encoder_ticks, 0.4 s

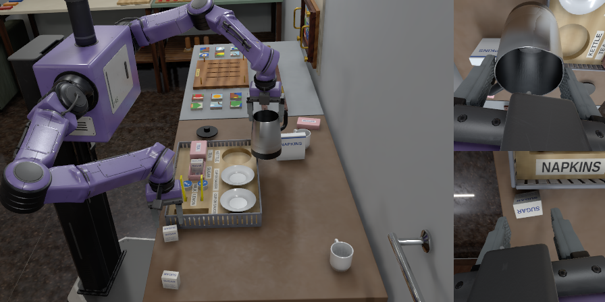R joints 35 85 117 138 -88 -89 -26, 317 -285 78, 0 0 -100, 95 30 0, 56. L joints 108 13 65 72 -41 -99 -8, 573 73 222, 1 14 -99, -100 3 0, 87. Torso joints 764. Base. Camera 651 -1191 937, -14 82 -56, 99 13 -5
2447,3015,3380,3618,1047,1032,1754,56,3275,2198,2785,2869,1579,919,1956,87,764,0,0,2048

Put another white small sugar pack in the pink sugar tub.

2447,3016,3380,3620,1047,1033,1754,56,3326,2222,2741,2926,1644,933,2190,76,764,0,0,2048
